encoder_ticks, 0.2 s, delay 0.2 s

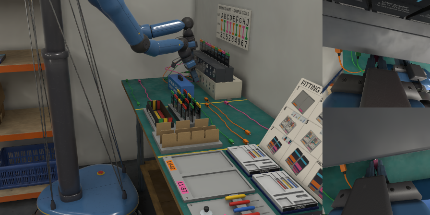R joints -25 30 57 -13 -68 36, 648 1 49, 39 -5 -92, -14 -99 0, 12. L joints -11 37 64 0 -93 3, 663 102 131, 13 -2 -99, -14 -99 0, 12. Torso joints 738. Base. Camera -253 -1786 622, 34 87 -35, 93 -36 -1
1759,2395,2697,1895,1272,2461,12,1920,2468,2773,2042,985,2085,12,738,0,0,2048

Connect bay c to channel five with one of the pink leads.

1771,2440,2615,1895,1310,2456,0,1922,2517,2681,2042,1029,2085,0,738,-1,0,2048
